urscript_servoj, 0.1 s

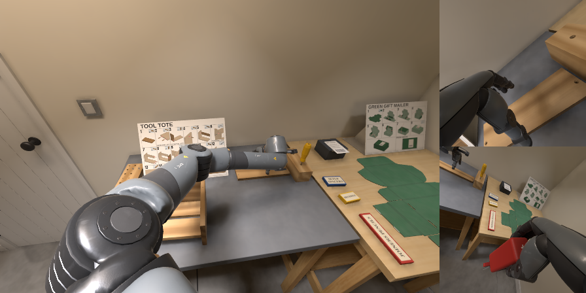R joints 6 66 21 122 79 -88 4, 500 -384 314, 0 0 -100, 92 39 0, 35, tips 7 20 122, 26 71 124, 6 71 124, -14 43 56. L joints 57 44 -68 62 38 -71 92, 731 341 66, -1 1 -100, -62 -78 0, 96, tips 17 12 122, 29 -104 124, 6 -106 125, -18 -106 121. Torso joints 755. Base. Head 44 36. Camera 113 60 645, 58 56 -59, 69 -72 0
servoj([0.1080, 1.1605, 0.3672, 2.1238, 1.3843, -1.5336, 0.0677]) # right
rq_move(162) # right
set_thumb([0.007, 0.020, 0.122]) # right
set_index([0.026, 0.071, 0.124]) # right
set_middle([0.006, 0.071, 0.124]) # right
set_ring([-0.014, 0.043, 0.056]) # right
servoj([1.0021, 0.7620, -1.1817, 1.0802, 0.6569, -1.2418, 1.6088]) # left
rq_move(0) # left
set_thumb([0.017, 0.012, 0.122]) # left
set_index([0.029, -0.104, 0.124]) # left
set_middle([0.006, -0.106, 0.125]) # left
set_ring([-0.018, -0.106, 0.121]) # left
set_torso([0.755])
set_base([0.000, 0.000, 0.0000])
set_head([0.7642, 0.6318])

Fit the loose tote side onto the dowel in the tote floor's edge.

servoj([0.1092, 1.1618, 0.3693, 2.1251, 1.3864, -1.5359, 0.0696]) # right
rq_move(201) # right
set_thumb([0.017, 0.061, 0.108]) # right
set_index([0.024, 0.049, 0.117]) # right
set_middle([0.006, 0.050, 0.113]) # right
set_ring([-0.013, 0.043, 0.057]) # right
servoj([0.9950, 0.7564, -1.1831, 1.0734, 0.6509, -1.2297, 1.6150]) # left
set_index([0.029, -0.106, 0.124]) # left
set_head([0.7630, 0.6324])
